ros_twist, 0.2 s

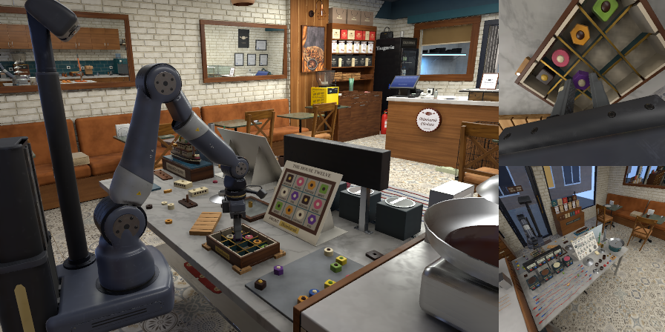R 410 58 56, 0 0 -100, -31 -95 0, 25. Base. Camera 19 -913 561, 40 88 -26, 91 -42 -3

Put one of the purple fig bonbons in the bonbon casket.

twist: {linear: {x: 0.000, y: -0.003, z: -0.048}, angular: {x: 0.00, y: 0.00, z: 0.00}}
gripper: {position: 0.024}
cmd_vel: {linear: {x: 0.000, y: 0.000}, angular: {z: 0.00}}
